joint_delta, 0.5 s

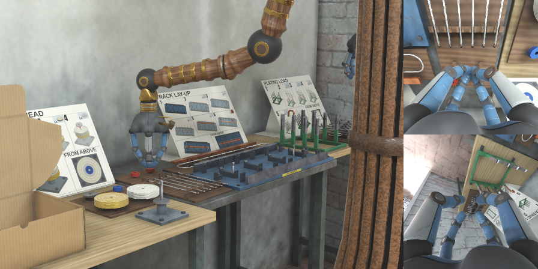R joints 9 -10 7 127 1 -98 -4, 501 -376 1129, 31 -10 -95, 93 -19 32, 44, tips 0 -32 179, 31 0 178, 0 31 178, -31 0 178. L joints 15 14 29 67 -7 -79 -69, 515 563 869, 0 1 -100, -89 45 0, 1, tips 0 10 180, 12 0 180, 1 -11 180, -11 -1 180. Torso joints 718. Base. Camera -1326 1398 1353, 85 -48 -19, -49 -87 0

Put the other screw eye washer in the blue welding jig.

R500500500500500500500499t500499499i500500500m500500500r500500500 L498500499511502487501499t500469477i458500464m499542464r543501463 B500500500
